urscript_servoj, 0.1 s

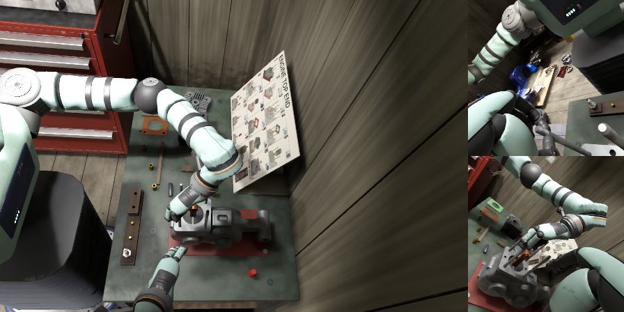R joints 65 76 -23 112 135 -82 7, 475 -185 1081, 7 20 -98, 37 91 21, 81, tips 13 -10 103, 18 89 104, 3 90 105. L joints 98 28 -57 66 161 -116 -35, 487 -35 1017, -4 -4 -100, 74 67 -5, 0, tips 14 -32 90, 16 -47 91, 5 -37 53. Torso joints 189. Base. Camera 512 -331 1797, 12 51 -85, 99 -2 13
servoj([1.1394, 1.3292, -0.4012, 1.9577, 2.3613, -1.4262, 0.1309]) # right
rq_move(0) # right
set_thumb([0.013, -0.010, 0.103]) # right
set_index([0.018, 0.089, 0.104]) # right
set_middle([0.003, 0.090, 0.105]) # right
servoj([1.7156, 0.4883, -0.9970, 1.1525, 2.8183, -2.0269, -0.6111]) # left
rq_move(255) # left
set_thumb([0.014, -0.032, 0.090]) # left
set_index([0.016, -0.047, 0.091]) # left
set_middle([0.005, -0.037, 0.053]) # left
set_torso([0.189])
set_base([0.000, 0.000, 0.0000])

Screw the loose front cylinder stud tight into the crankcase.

servoj([1.1409, 1.3296, -0.4015, 1.9611, 2.3599, -1.4252, 0.1341]) # right
servoj([1.6782, 0.5639, -0.9837, 1.2970, 2.6662, -1.8274, -0.4912]) # left
set_thumb([0.017, -0.046, 0.081]) # left
set_index([0.018, -0.034, 0.083]) # left
set_base([0.000, 0.000, 0.0001])
